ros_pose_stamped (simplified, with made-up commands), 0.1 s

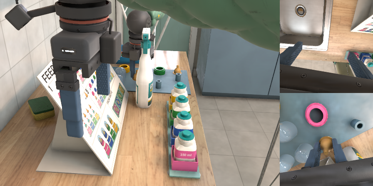R 694 -113 964, 0 0 -100, -98 18 0, 28. L 633 526 1207, 0 0 -100, 0 -100 0, 110. Base. Camera 492 874 1430, 17 -86 -48, -98 -20 2
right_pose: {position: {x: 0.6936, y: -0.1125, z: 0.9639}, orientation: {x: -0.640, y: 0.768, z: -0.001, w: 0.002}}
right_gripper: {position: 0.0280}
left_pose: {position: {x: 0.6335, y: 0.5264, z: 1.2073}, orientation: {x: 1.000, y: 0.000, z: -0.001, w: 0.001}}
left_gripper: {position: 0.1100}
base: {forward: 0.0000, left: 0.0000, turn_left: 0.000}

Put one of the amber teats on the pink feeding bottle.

right_pose: {position: {x: 0.6923, y: -0.1133, z: 1.0164}, orientation: {x: -0.645, y: 0.764, z: -0.001, w: 0.001}}
right_gripper: {position: 0.0232}
left_pose: {position: {x: 0.6334, y: 0.5264, z: 1.2073}, orientation: {x: 1.000, y: 0.000, z: -0.001, w: 0.001}}
